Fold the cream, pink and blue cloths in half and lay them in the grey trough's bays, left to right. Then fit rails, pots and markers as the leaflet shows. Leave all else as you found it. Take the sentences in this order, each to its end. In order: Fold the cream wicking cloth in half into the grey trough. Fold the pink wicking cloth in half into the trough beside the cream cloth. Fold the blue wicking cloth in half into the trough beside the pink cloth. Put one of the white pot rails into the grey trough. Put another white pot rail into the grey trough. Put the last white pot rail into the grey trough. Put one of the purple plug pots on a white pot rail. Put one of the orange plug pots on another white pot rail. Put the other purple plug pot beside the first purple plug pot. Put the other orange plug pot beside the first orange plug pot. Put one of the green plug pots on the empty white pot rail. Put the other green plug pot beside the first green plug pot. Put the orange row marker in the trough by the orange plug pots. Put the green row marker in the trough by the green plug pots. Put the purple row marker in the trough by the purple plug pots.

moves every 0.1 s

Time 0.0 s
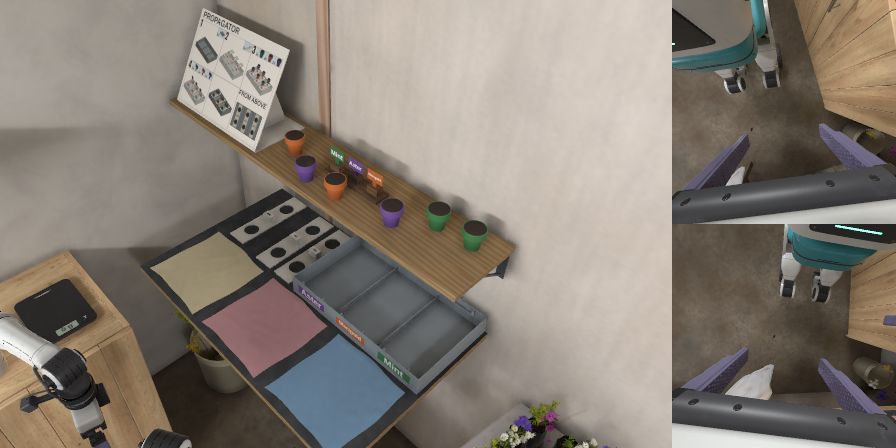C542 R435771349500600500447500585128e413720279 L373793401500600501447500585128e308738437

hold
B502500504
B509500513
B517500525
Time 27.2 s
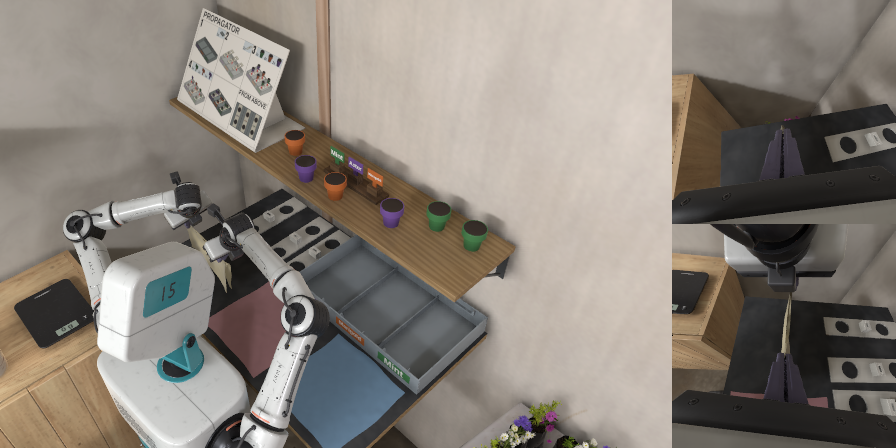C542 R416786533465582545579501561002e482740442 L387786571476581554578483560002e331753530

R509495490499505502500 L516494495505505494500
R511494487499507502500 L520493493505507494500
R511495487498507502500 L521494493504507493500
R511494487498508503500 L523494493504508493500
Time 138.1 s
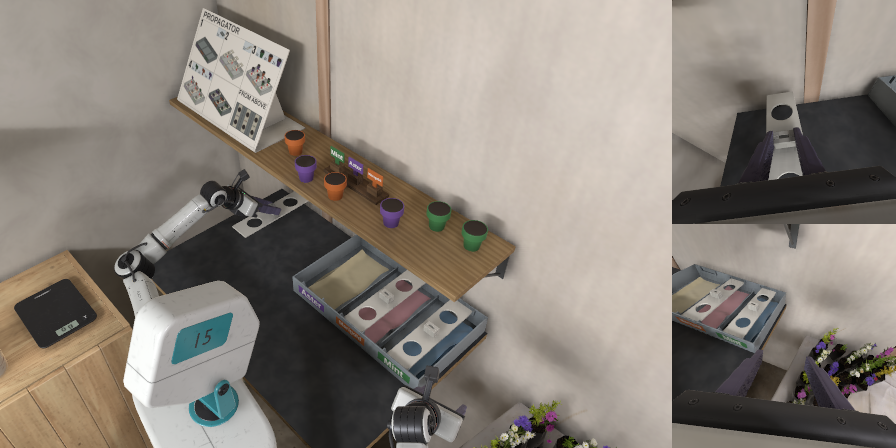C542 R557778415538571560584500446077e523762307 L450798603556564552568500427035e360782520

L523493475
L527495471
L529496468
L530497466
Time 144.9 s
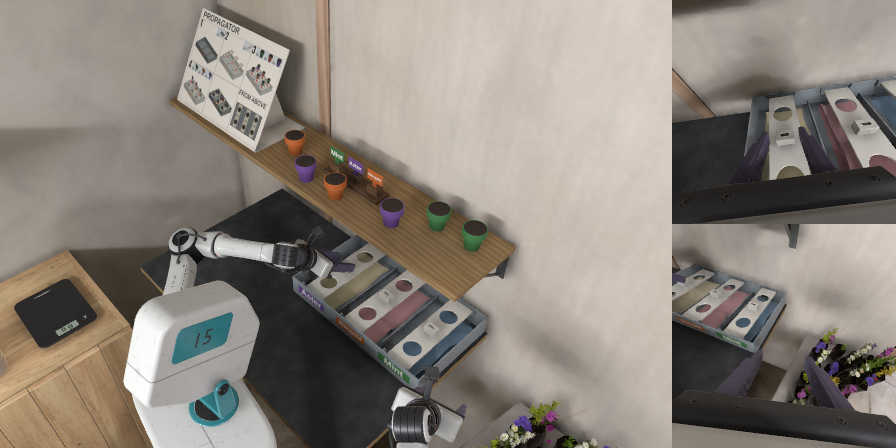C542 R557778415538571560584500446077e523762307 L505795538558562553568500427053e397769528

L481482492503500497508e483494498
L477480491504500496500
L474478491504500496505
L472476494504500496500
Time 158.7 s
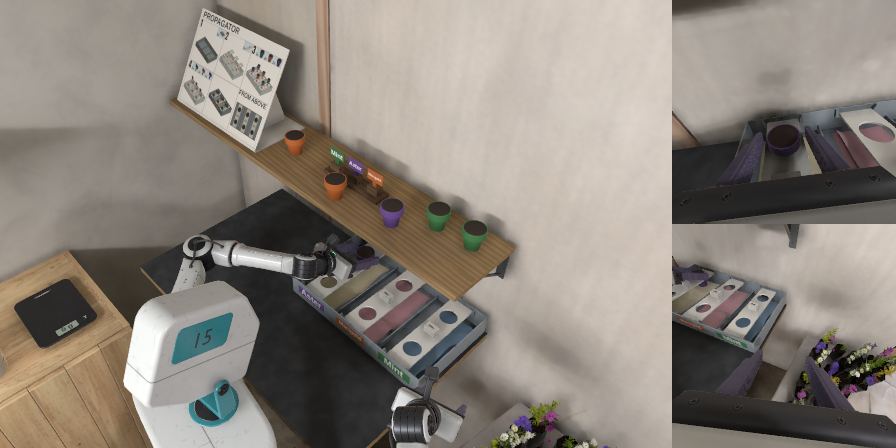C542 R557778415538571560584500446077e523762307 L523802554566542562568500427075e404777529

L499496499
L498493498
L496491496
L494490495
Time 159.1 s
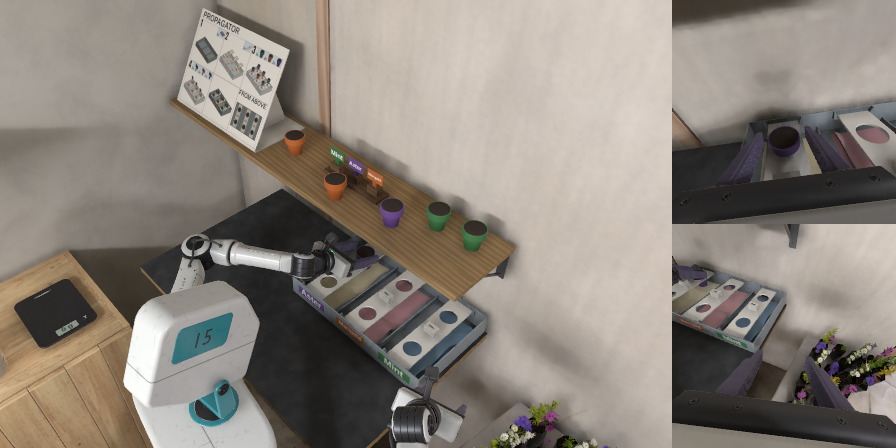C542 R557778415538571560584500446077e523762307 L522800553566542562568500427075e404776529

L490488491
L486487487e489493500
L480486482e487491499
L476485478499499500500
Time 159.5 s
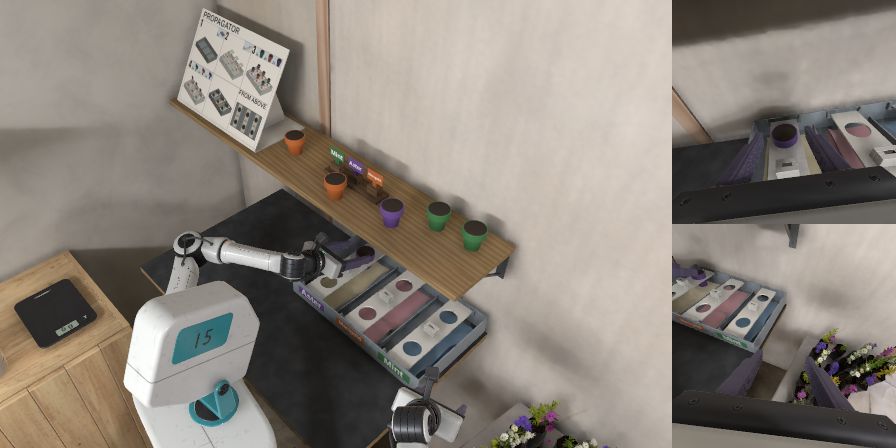C542 R557778415538571560584500446077e523762307 L516794548567542562568500427075e399773529

L474483476
L474480476500500500503
L474475477
L474470478500500500506
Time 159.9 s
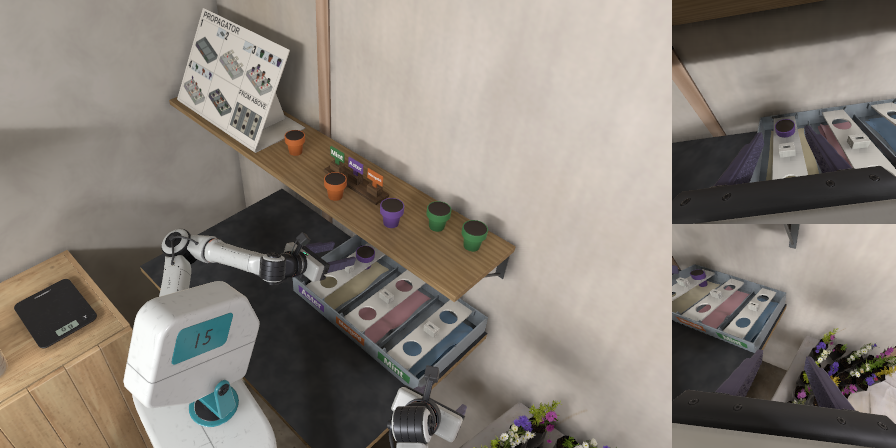C542 R557778415538571560584500446077e523762307 L503783536567542562568500427075e393770528

L475466478e489484496
L475463480
L476460482
L478459483
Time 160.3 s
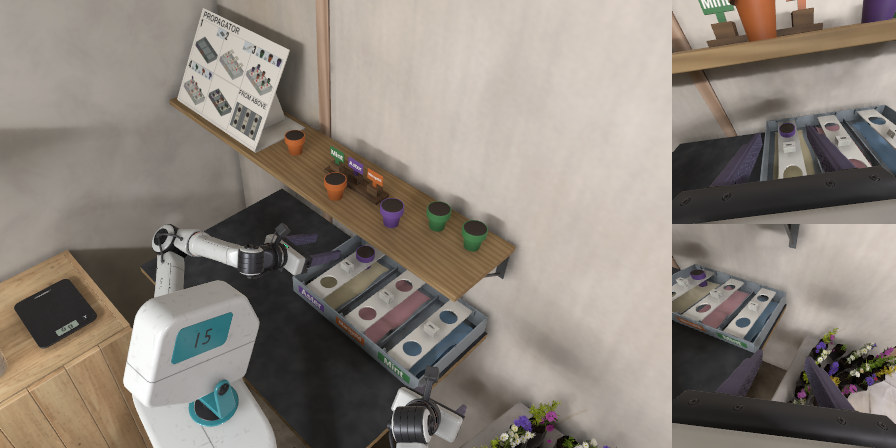C542 R557778415538571560584500446077e523762307 L492767527567541562568500427081e388764526

L480456483
L480454485
L483453489e500478491
L488454492e503477490
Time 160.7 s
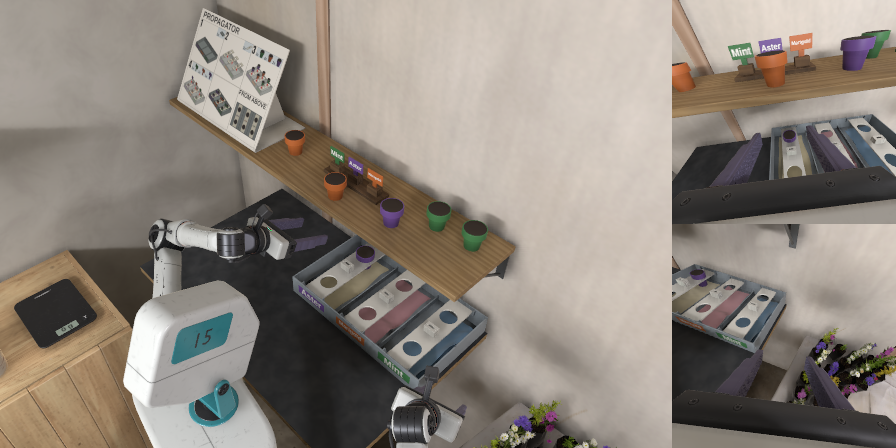C542 R557778415538571560584500446077e523762307 L483747521566542562568500427081e388755523

L493454496e507478490
L497454500e510479490
L499455501500500500500e510479489
L500459501
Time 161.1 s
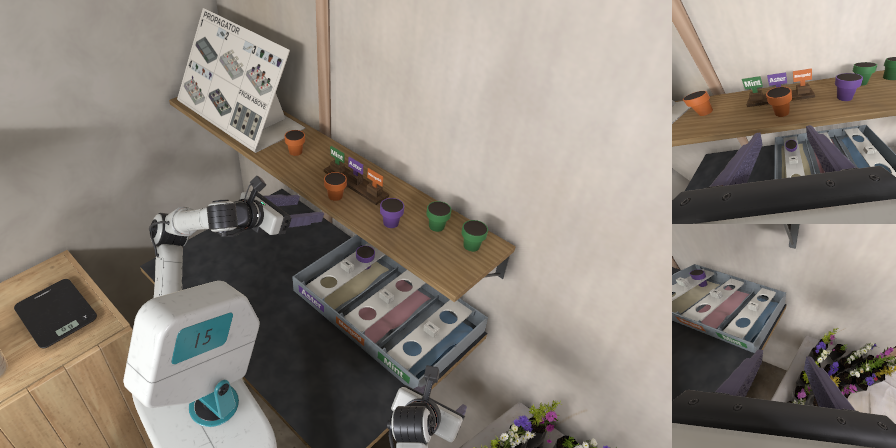C542 R557778415538571560584500446077e523762307 L482727521566543562568500427081e392746518

L501469502
L503481504
L509488510
L516492515
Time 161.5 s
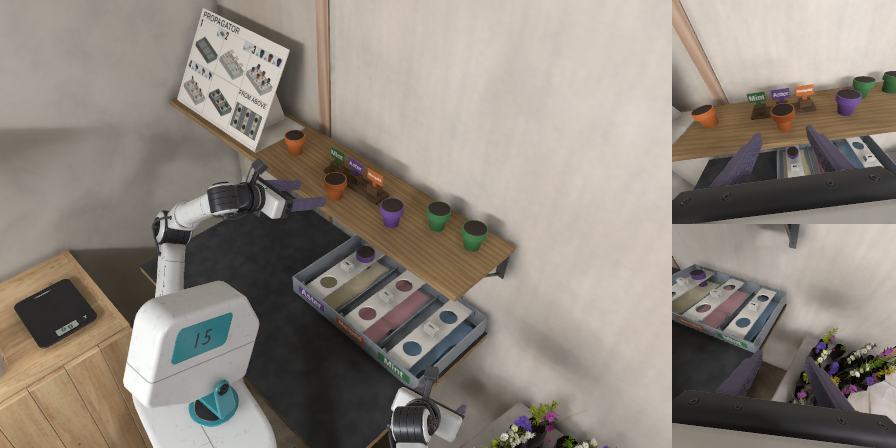C542 R557778415538571560584500446077e523762307 L485719524566543562568500427081e395741516

L521496518
L521498519
L513499512
L504499504
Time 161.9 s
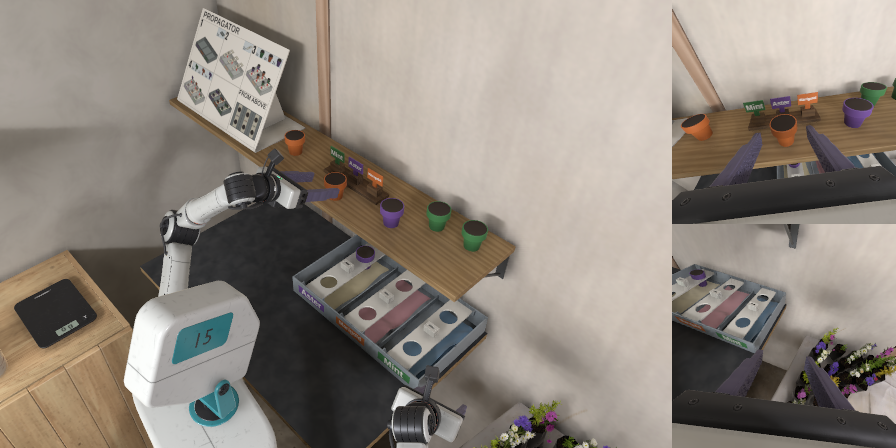C542 R557778415538571560584500446077e523762307 L492718530566543562568500427081e400741515

hold
hold
hold
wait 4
L504501504500500500497
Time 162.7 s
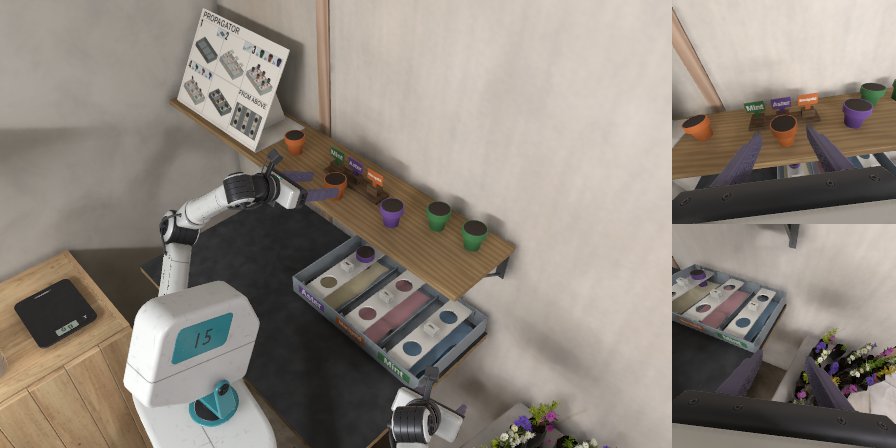C542 R557778415538571560584500446077e523762307 L492718530566542562568500427081e400741516

L508502508
L511503509
L511503509
L510502508
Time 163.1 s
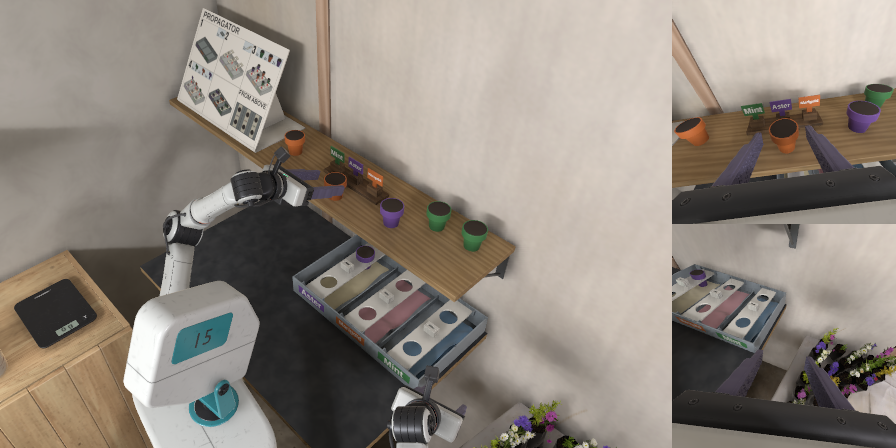C542 R557778415538571560584500446077e523762307 L496719534566542562568500427078e402742516

L508502508
L507502507
L506502506500500500497
L505501504500500500497
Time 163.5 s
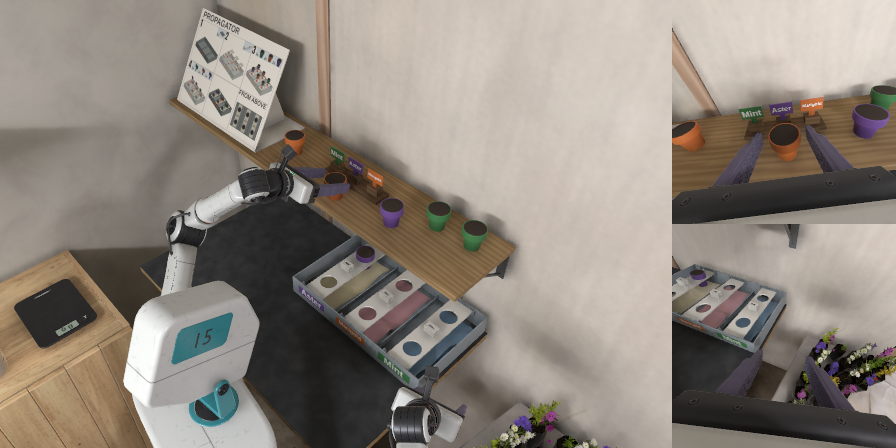C542 R557778415538571560584500446077e523762307 L499720537566543562568500427078e404743516

L504501503
L502501502500500500497
hold
hold
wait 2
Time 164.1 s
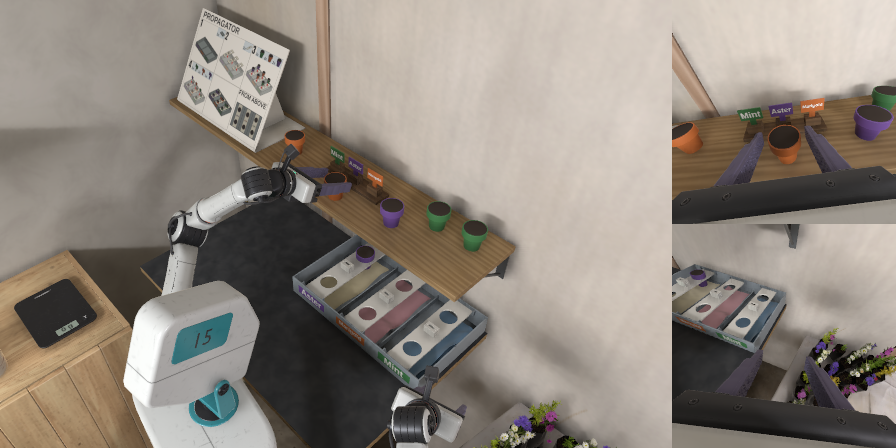C542 R557778415538571560584500446077e523762307 L500720538566543562568500427075e404743516

L500500500500500500495
hold
L500500500500500500495
hold
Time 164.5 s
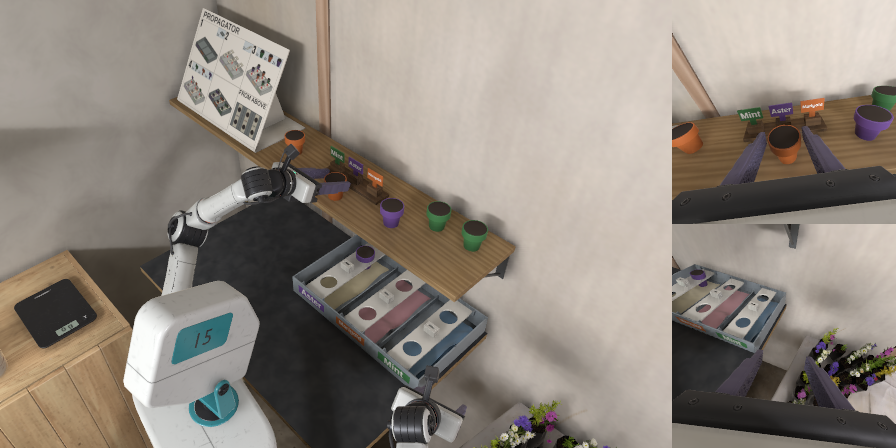C542 R557778415538571560584500446077e523762307 L500720538566543562568500427065e404743516

L500500500500500500495
hold
L500500500500500500495
hold
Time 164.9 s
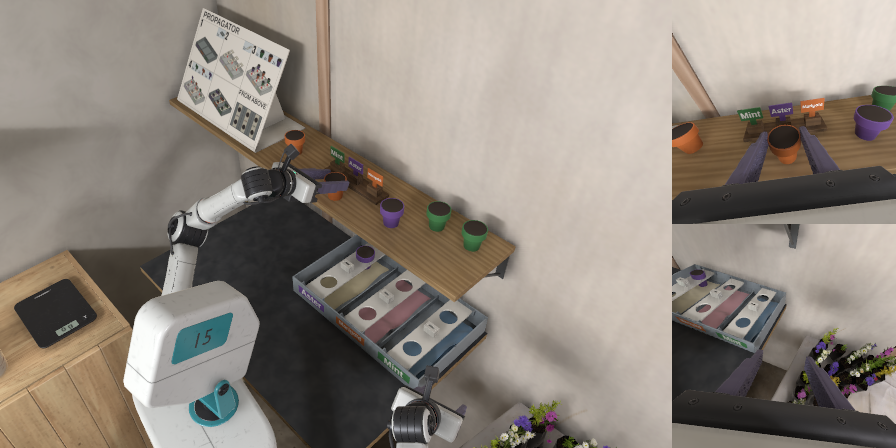C542 R557778415538571560584500446077e523762307 L500720538566543562568500427057e404743516

L500500500500500500495
hold
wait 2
L499495499
L498491498500500499500
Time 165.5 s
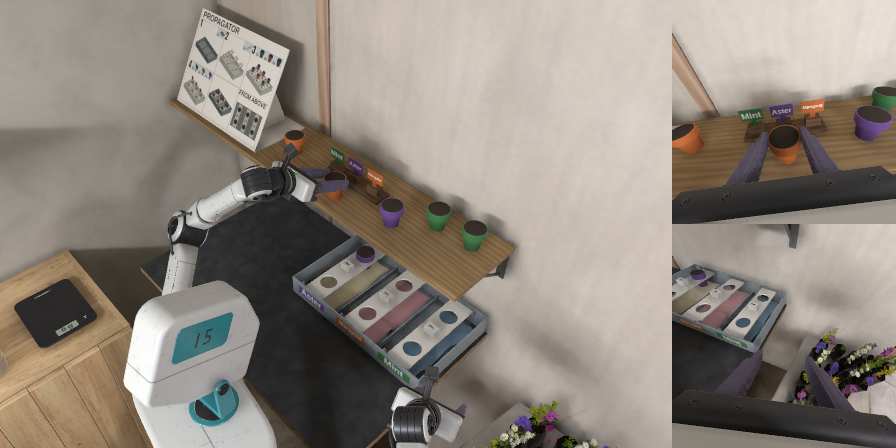C542 R557778415538571560584500446077e523762307 L500719538566543562568500427056e405742516

R500500500 L496491496
L493495493
L486497487
L480498481e486497499
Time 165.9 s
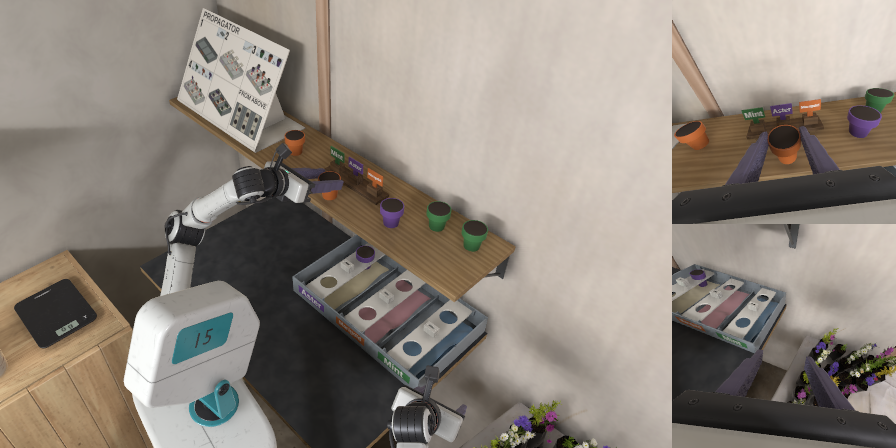C542 R557778415538571560584500446077e523762307 L496717534567542562568499427056e403741515

L475499478e484496499
L474500477e485497499
L478503479
L482508483
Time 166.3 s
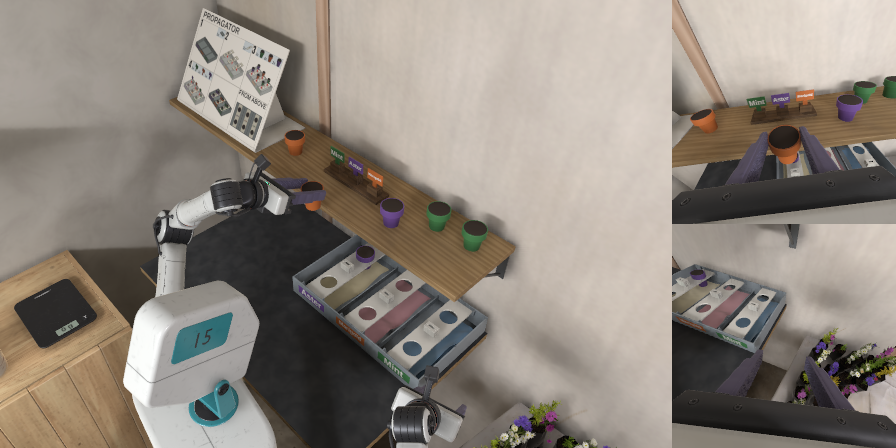C542 R557778415538571560584500446077e523762307 L485717523567541562568499427056e396740515

L487517488
L492526491
L503533489500501501500
L512537486500502501500
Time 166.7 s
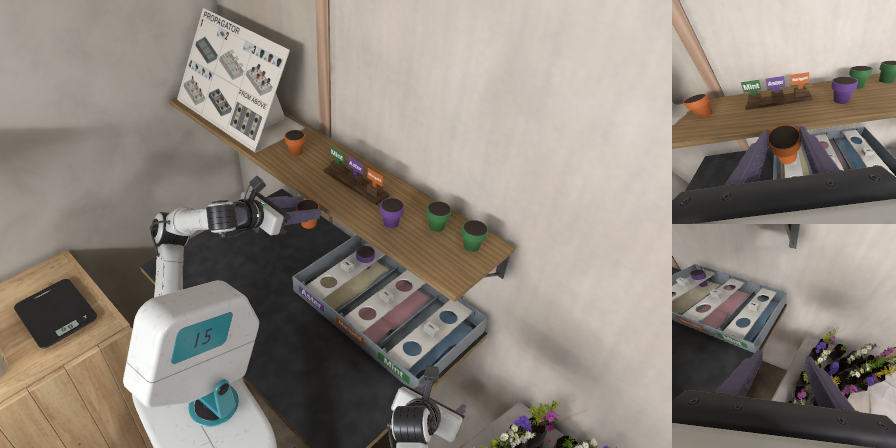C542 R557778415538571560584500446077e523762307 L484730518567541561568500426056e393745518

L519541482499503501500
L522542480499503500500
L524542483500504500500e509508504
L524541488500504501500
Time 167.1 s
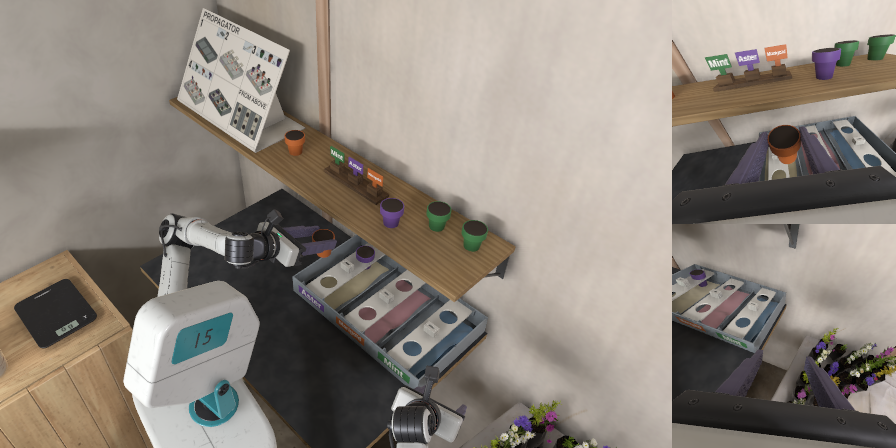C542 R557778415538571560584500446077e523762307 L494748511570542558564500423056e397749520

L526539494500505500500
L530539499500506500500
L531539503500505500500
L531538505500504500500
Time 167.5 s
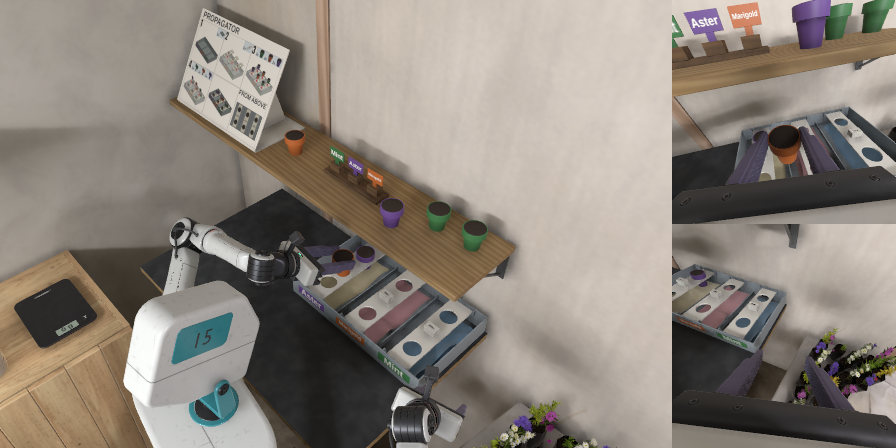C542 R557778415538571560584500446077e523762307 L507765511574542553558500419056e402756523

L530537507
L528537510e513514504
L527536512e512513503
L527533514
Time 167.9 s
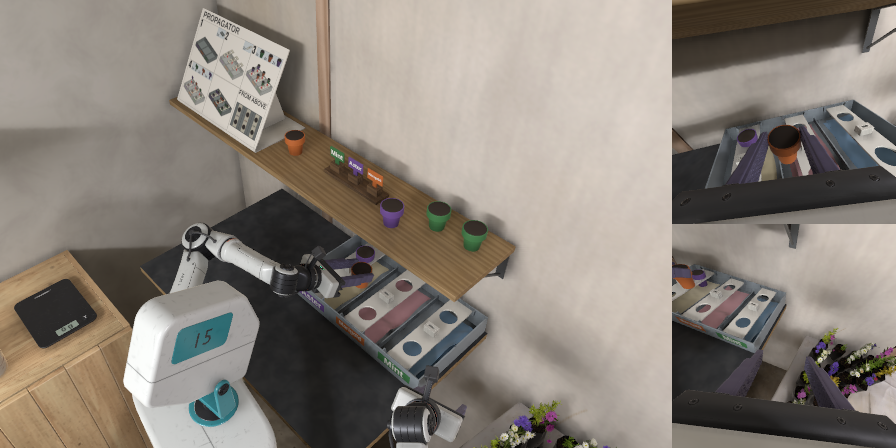C542 R557778415538571560584500446077e523762307 L519782516574542552557500418056e408762525

L527525515
L528516516
L529508516
L529505516
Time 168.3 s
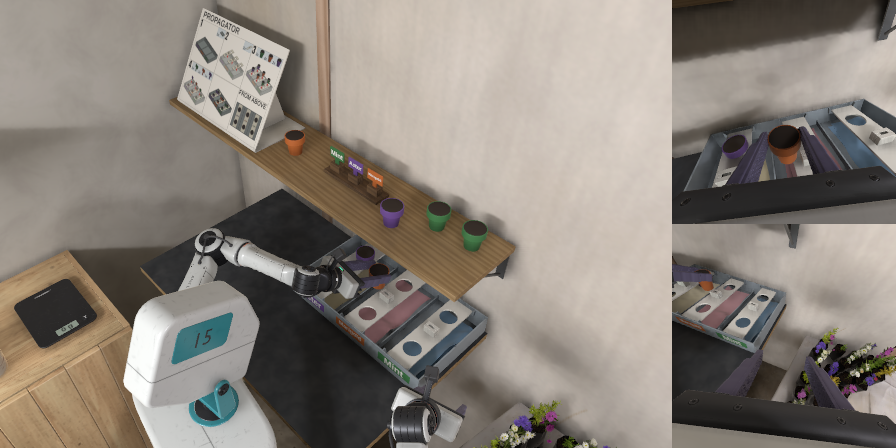C542 R557778415538571560584500446077e523762307 L532788522574542552557500418056e416767525

L526503513e514500496
L523501510
L521499506
L519500502
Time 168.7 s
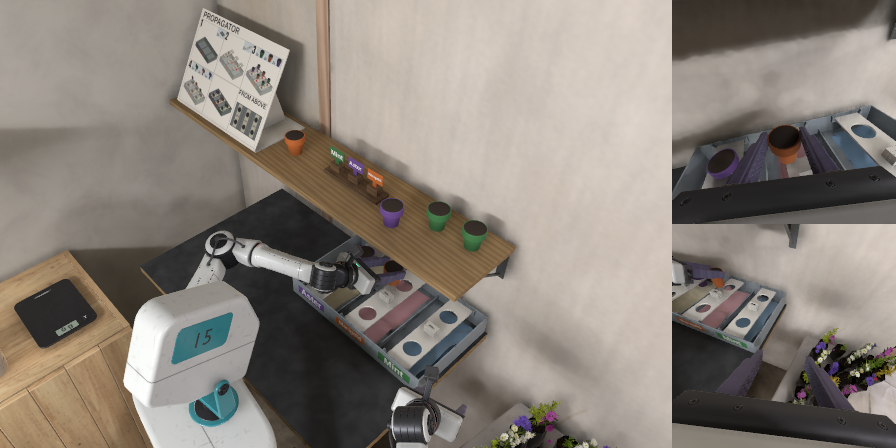C542 R557778415538571560584500446077e523762307 L542790526574542552557500418056e423768523

L517501500
L515501498
L513500497
L511499495
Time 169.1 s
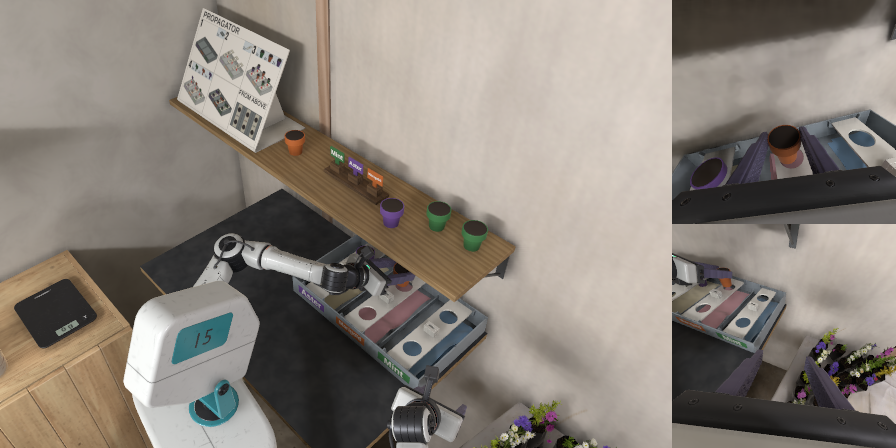C542 R557778415538571560584500446077e523762307 L549790525574542552557500418056e429768520

L507499497
L502500499
hold
hold
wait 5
